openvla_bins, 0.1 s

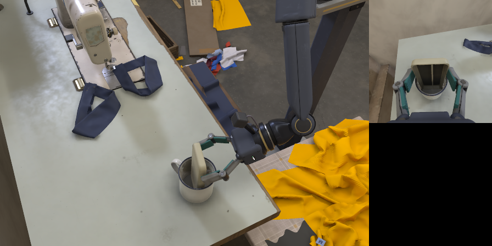R 39 89 811, -89 40 22, -20 -78 60, 72. Camera 812, 1 -61 -79

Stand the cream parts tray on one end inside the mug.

128 128 128 128 128 128 239
